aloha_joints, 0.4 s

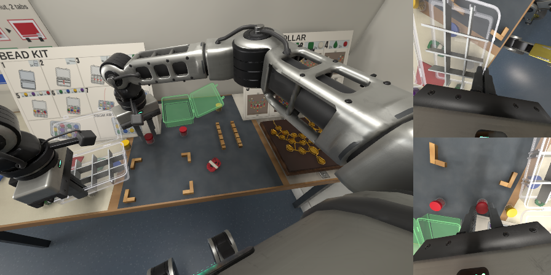R joints 91 5 -100 69 -86 81 -132, 496 13 62, 0 0 -100, -25 97 0, 27. L joints 115 47 -126 123 -84 67 -18, 359 185 75, 0 -1 -100, -100 -3 0, 2. Torso joints 308. Base. Head -23 49. Camera 112 -30 429, 61 -26 -75, -39 -92 0
[2.011, 0.822, -2.191, 2.154, -1.468, 1.169, -0.321, 0.02, 1.585, 0.096, -1.742, 1.201, -1.501, 1.419, -2.296, 0.24, 0.308, 0.000, 0.000, 0.000, -0.404, 0.849]

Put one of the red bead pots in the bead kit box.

[1.978, 0.685, -2.133, 2.168, -1.465, 1.159, -0.262, 0.00, 1.646, 0.390, -1.732, 1.548, -1.496, 1.441, -2.230, 0.20, 0.308, 0.000, 0.000, 0.000, -0.404, 0.849]
